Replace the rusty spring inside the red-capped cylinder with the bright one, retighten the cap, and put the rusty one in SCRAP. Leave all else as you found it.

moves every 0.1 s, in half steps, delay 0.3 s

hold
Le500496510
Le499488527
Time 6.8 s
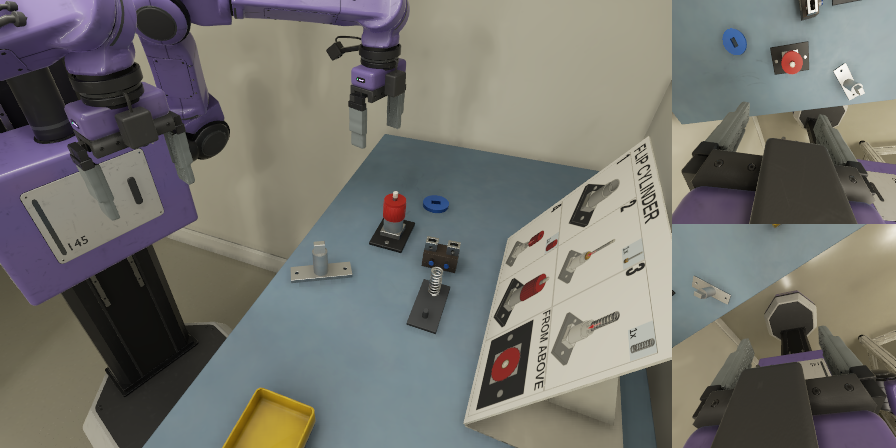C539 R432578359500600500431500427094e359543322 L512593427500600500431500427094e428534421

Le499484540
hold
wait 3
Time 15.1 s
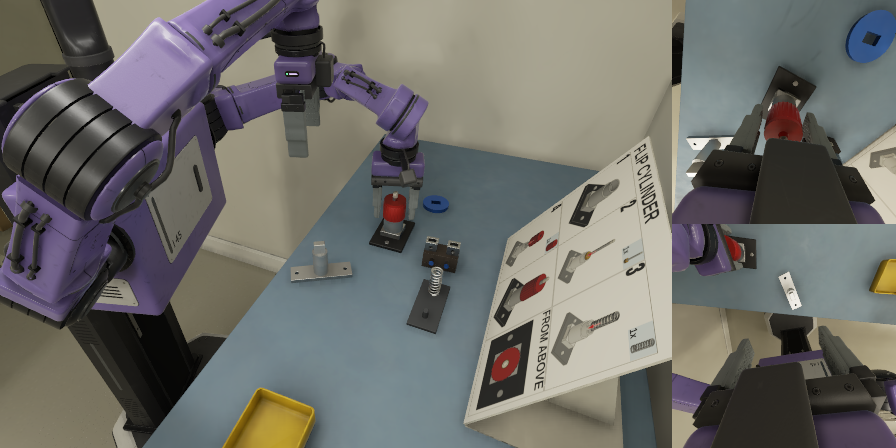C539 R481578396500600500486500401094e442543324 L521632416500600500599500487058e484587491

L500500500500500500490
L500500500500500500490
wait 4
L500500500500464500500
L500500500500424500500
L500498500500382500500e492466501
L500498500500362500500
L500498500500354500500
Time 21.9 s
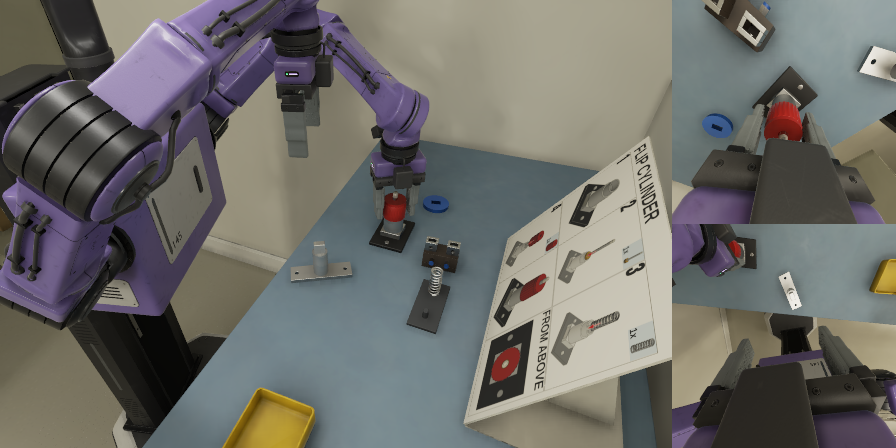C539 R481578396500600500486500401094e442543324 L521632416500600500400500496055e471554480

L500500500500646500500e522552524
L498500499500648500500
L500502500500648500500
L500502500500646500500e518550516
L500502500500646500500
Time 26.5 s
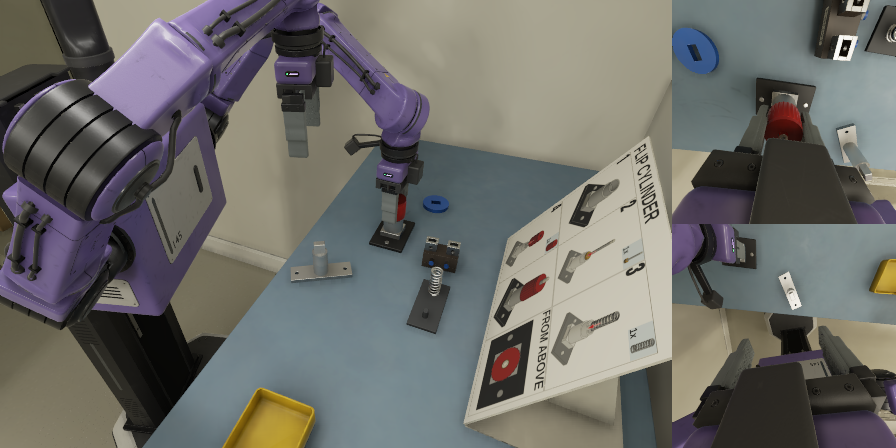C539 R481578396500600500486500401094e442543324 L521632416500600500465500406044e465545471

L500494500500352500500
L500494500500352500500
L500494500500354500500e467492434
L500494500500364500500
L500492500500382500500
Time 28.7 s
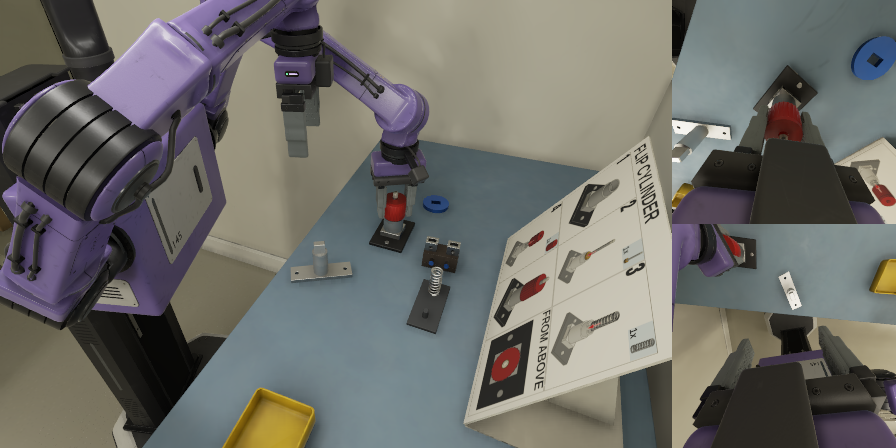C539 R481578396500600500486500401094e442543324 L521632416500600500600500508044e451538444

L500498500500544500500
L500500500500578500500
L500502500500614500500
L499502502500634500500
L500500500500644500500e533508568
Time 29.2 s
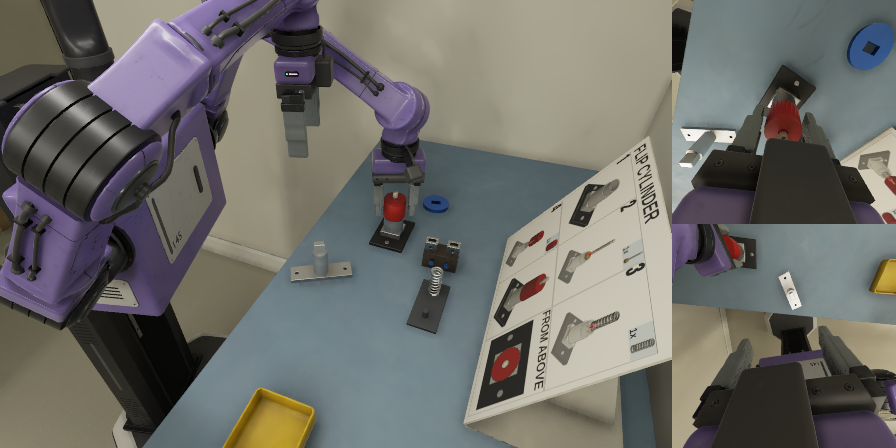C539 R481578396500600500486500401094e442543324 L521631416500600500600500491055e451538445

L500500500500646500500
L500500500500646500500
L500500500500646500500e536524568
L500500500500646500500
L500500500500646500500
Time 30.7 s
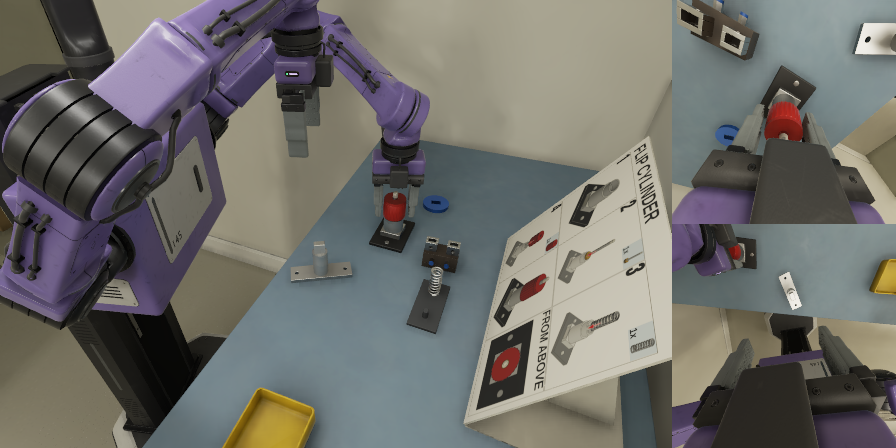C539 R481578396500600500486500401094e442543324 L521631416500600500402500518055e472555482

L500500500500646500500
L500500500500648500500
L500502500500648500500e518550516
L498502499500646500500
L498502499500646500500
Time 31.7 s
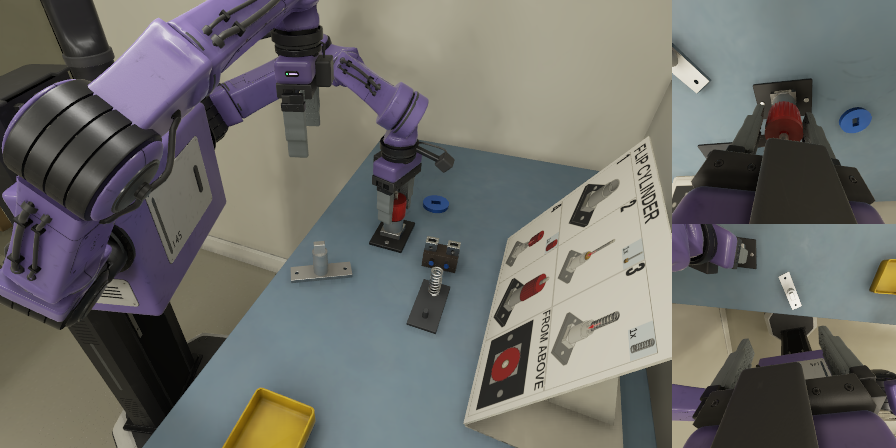C539 R481578396500600500486500401094e442543324 L521631416500600500574499568055e481577490

L500502500500578500500
hold
hold
hold
hold
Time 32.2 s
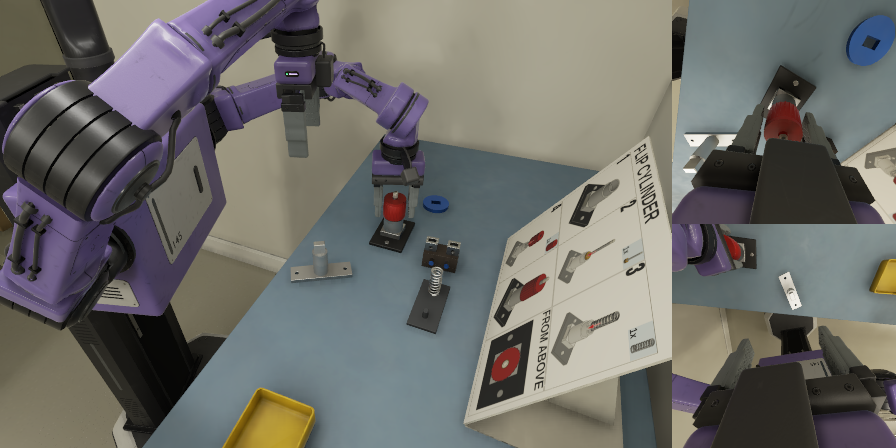C539 R481578396500600500486500401094e442543324 L521632416500600500599500488055e484586491

L500498500500500500460
L500498500500500500460
L500500500500500500460
L500500500500500500490
L500498500500480500490
L500498500500444500490
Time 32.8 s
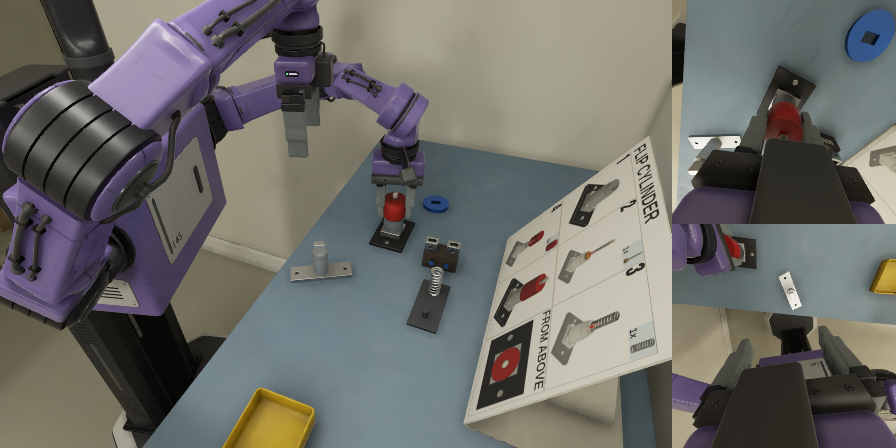C539 R481578396500600500486500401094e442543324 L521632416500600500599500487044e484586491

L500498500500404500500
L500498500500374500500e491462498
L500498500500360500500
L500498500500354500500
L500498500500352500500e486452492
L500498500500352500500
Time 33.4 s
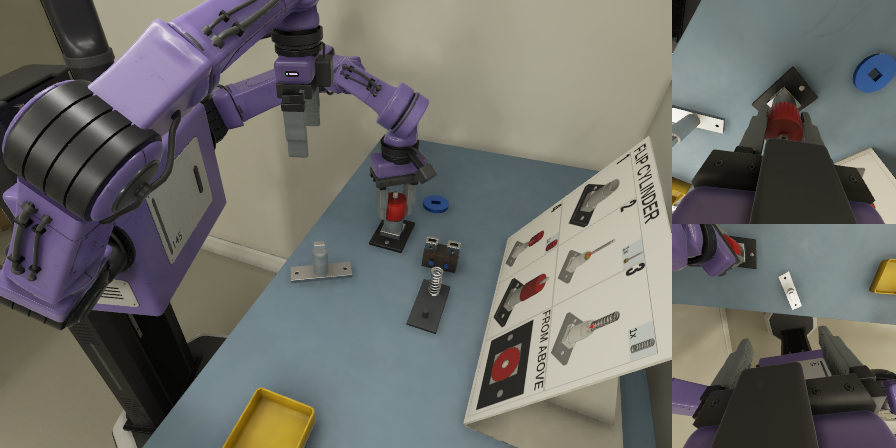C539 R481578396500600500486500401094e442543324 L521631416500600500594500533044e483581491

L500498500500352500500
L500498500500352500500e483452487
L500496500500352500500
L498496499500352500500
L498496499500352500500e480450477
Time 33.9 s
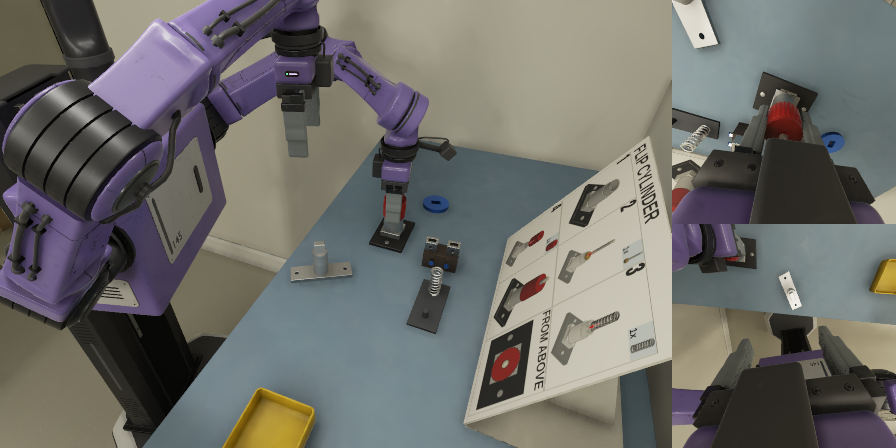C539 R481578396500600500486500401094e442543324 L521631416500600500513500599044e479571489

L498496499500350500500
L498496499500352500500
L498496499500352500500e473450466
L498496499500352500500
L498496499500352500500
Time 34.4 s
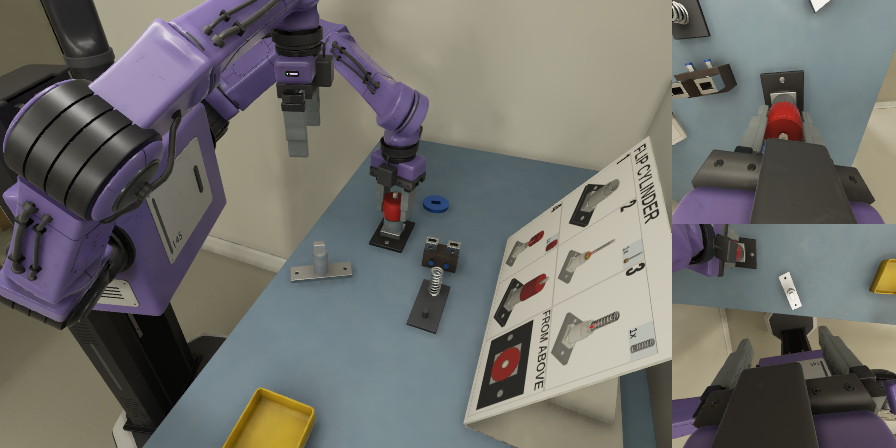C539 R481578396500600500486500401094e442543324 L521631416500600500416500555044e475560485

L498496499500352500500e470454454
L501496498500352500500
L501494498500352500500
L501494498500352500500e466460443
L501494498500352500500
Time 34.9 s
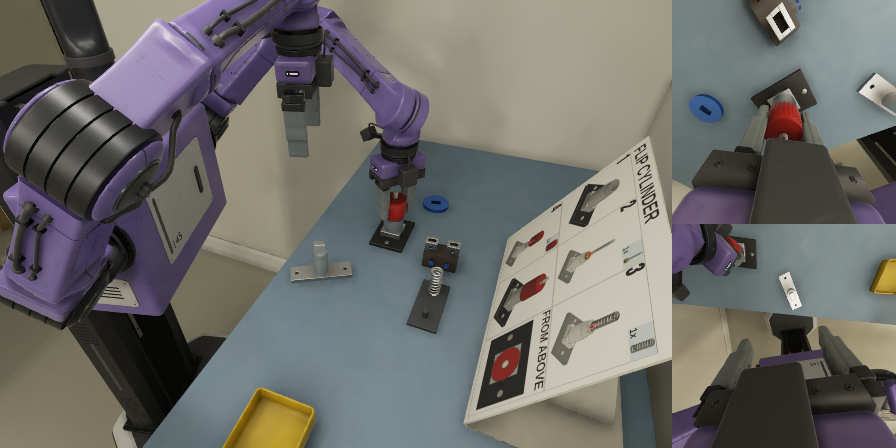C539 R481578396500600500486500401094e442543324 L521631416500600500414500449044e468549476

L501494498500352500500
L500494500500352500500
L500494500500350500500e463480436
L500494500500352500500
L500494500500352500500
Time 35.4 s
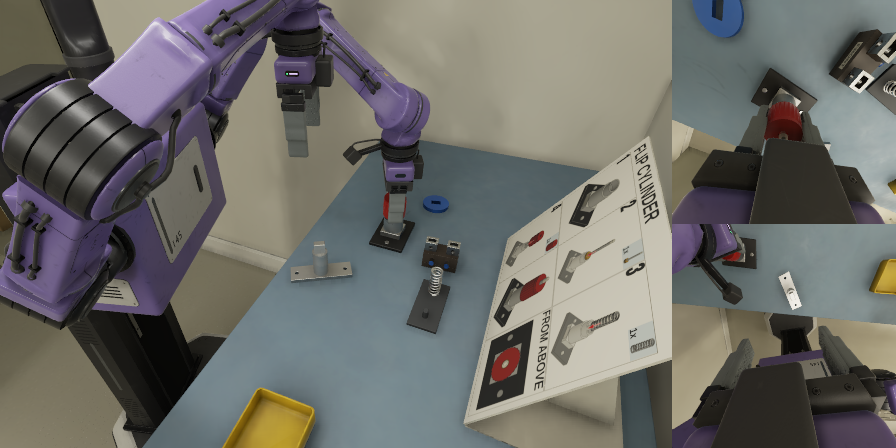C539 R481578396500600500486500401094e442543324 L521631416500600500509500400044e461541464

L500494500501360498500
L500494500501370498500
L500492500501402498500
L500492500500442500500
hold
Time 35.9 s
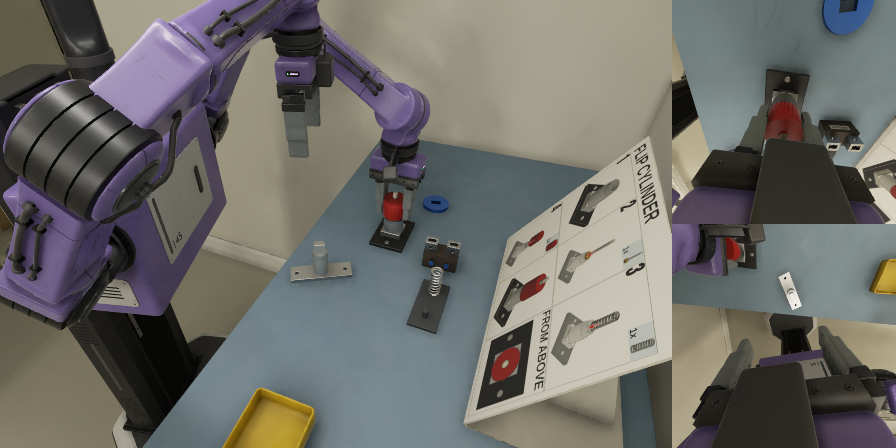C539 R481578396500600500486500401094e442543324 L521631416500600500593500464044e453538449

hold
hold
L498498499
hold
hold
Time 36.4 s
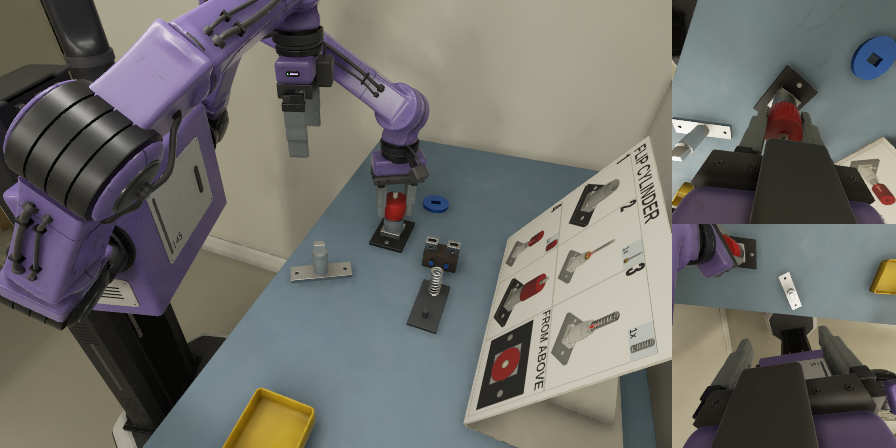C539 R481578396500600500486500401094e442543324 L521631416500600499600500508044e451538443

hold
L500496500500504500511
L500494500500506500500e505498514
L499494502502510501500e507498520
L499498502502516501500
L500500503500544500500e514500531
L500502500500578500500
L500502500500612500500
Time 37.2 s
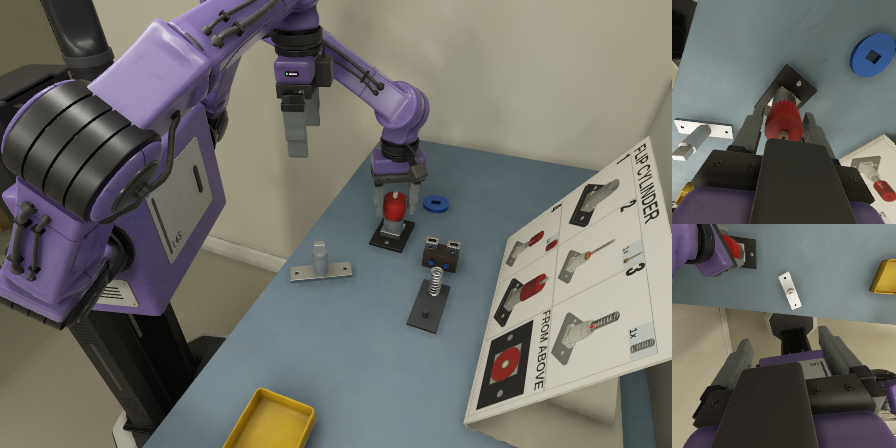C539 R481578396500600500486500401094e442543324 L521630416500600500600500505055e451538445

L500500500500634500500e530508563
L500500500500644500500
L500500500500646500500
L500500500500646500500e536522568
L500500500500646500500
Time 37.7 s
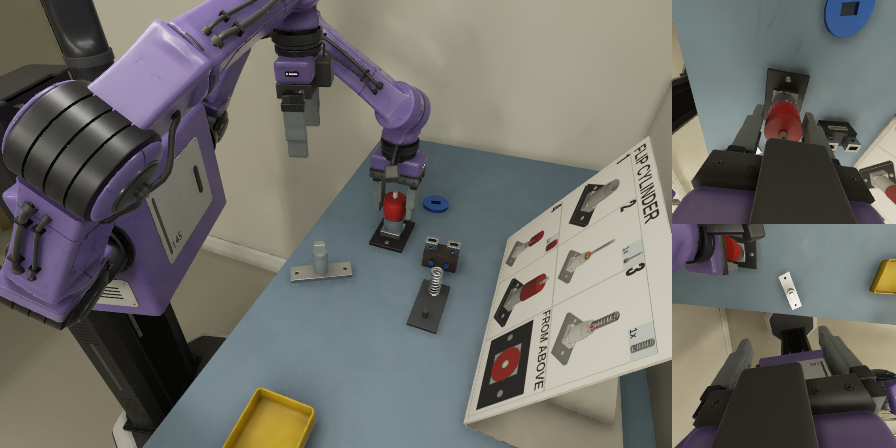C539 R481578396500600500486500401094e442543324 L521630416500600500585500448055e455539454

L500500500500646500500
L500500500500646500500
L500500500500646500500
L500500500500646500500
L500502500500646500500
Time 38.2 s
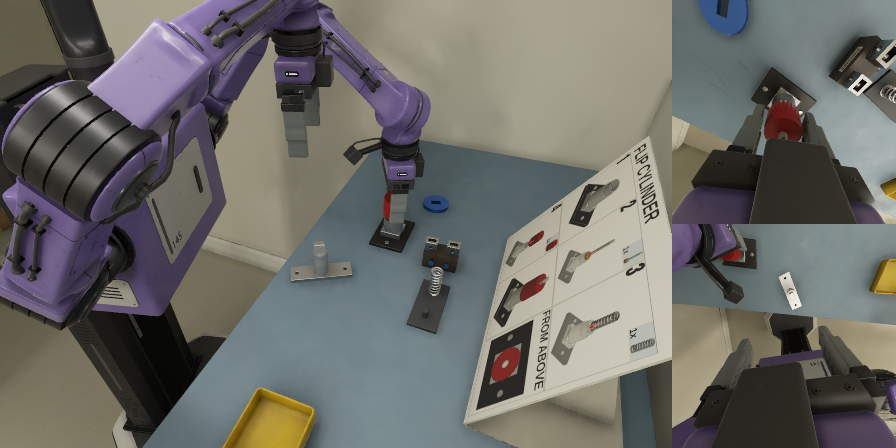C539 R481578396500600500486500401094e442543324 L521631416500600500491500400055e463543468

L500502500500646500500e533548546
L500502500500646500500
L500500500500646500500
L500500500500646500500e527550534
L498500499500648500500
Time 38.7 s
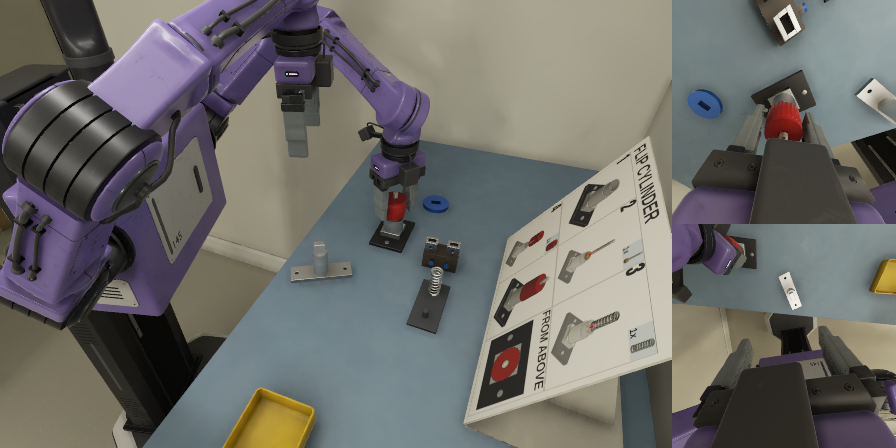C539 R481578396500600500486500401094e442543324 L521631416500600500407500463055e470552479

L500500500500648500500
L500502500500646500500e523552523
L500502500500646500500
L500502500500646500500
L500500500500646500500e518550516
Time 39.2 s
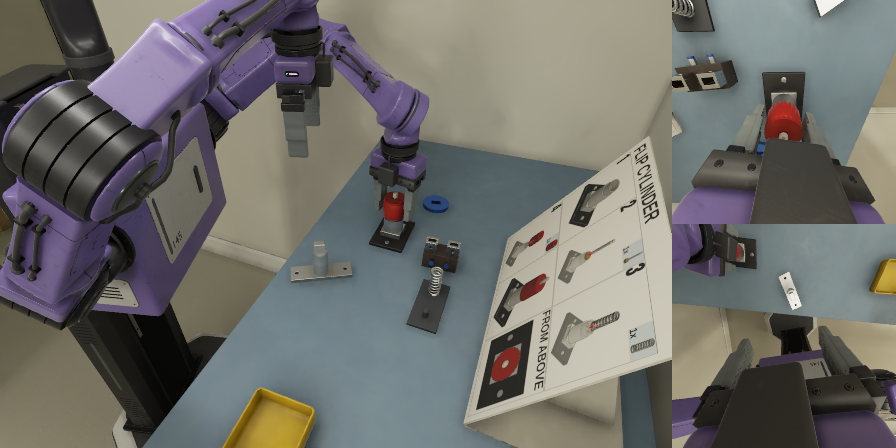C539 R481578396500600500486500401094e442543324 L521631416500600500426500567055e476562486

L500500500500646500500
L500500500500646500500
L500500500500648500500e514548508
L498500499500648500500e515556507
L498502499500644500500
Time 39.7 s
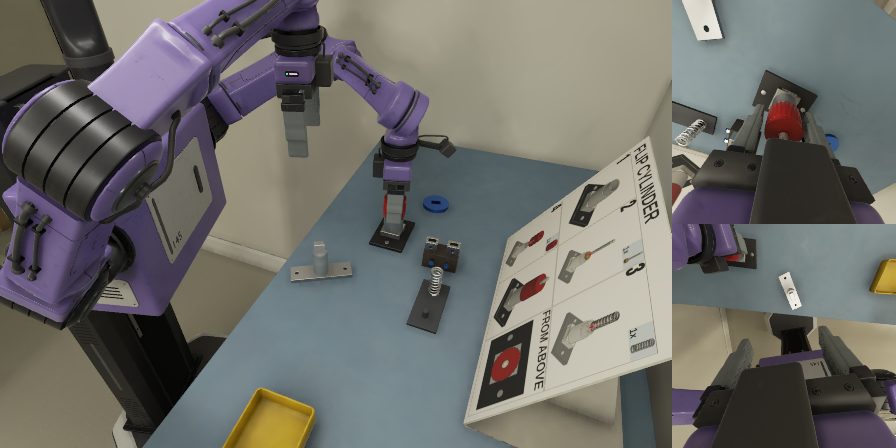C539 R481578396500600500486500401094e442543324 L521631416500600500527500596055e480573490

L500502500500634500500e513554503
L500500500500616500500
L500500500500576500500
L500500500500538500500
hold
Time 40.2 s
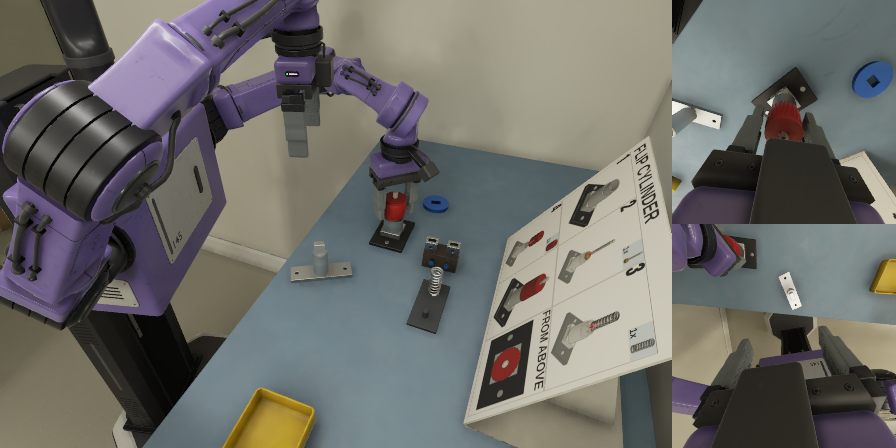C539 R481578396500600500486500401094e442543324 L521631416500600500598500521055e483584491

hold
hold
L500500500500498500460
L500500500500500500460
L500500500500500500460
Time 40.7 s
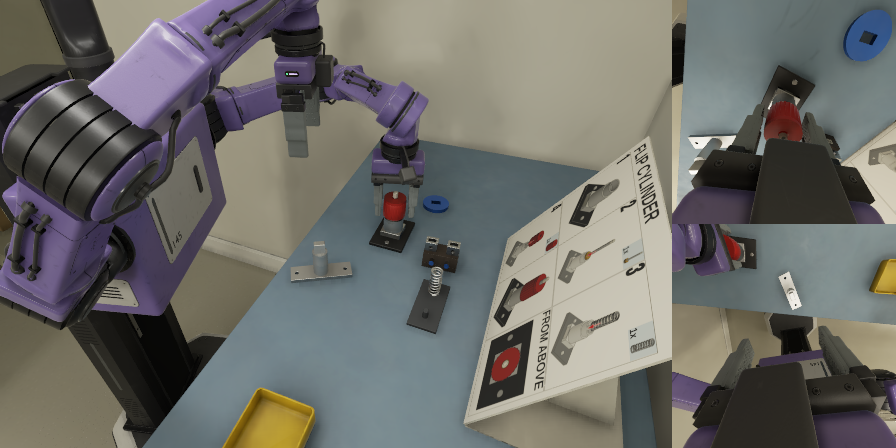C539 R481578396500600500486500401094e442543324 L521631416500600500599500486055e484588491

L500500500500500500490
L500500500500494500490
L500500500500462500490
L500500500500424500500e496476499
L500500500500386500500
